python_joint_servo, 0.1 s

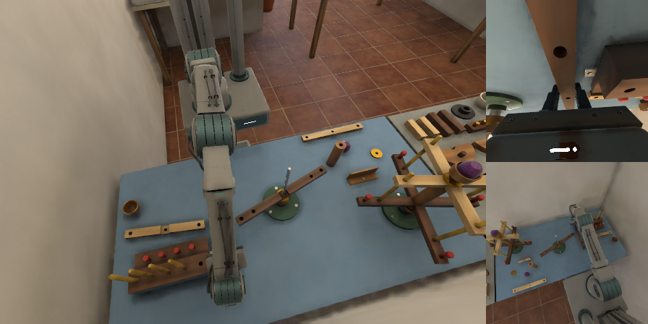R joints 2 74 -8 55 4 86 -8, 602 -67 38, -57 0 -82, 0 -100 0, 30. Torso joints 551. Base. Camera 767 -11 799, -53 9 -84, 24 97 -5
arm.servo_j([0.037, 1.291, -0.140, 0.961, 0.069, 1.495, -0.142])
arm.gripper.move(0.030)
torso.move(0.551)
base.move(0.000, 0.000, 0.000)

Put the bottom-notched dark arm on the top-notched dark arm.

arm.servo_j([0.007, 1.166, -0.148, 1.072, 0.049, 1.508, -0.171])
arm.gripper.move(0.000)
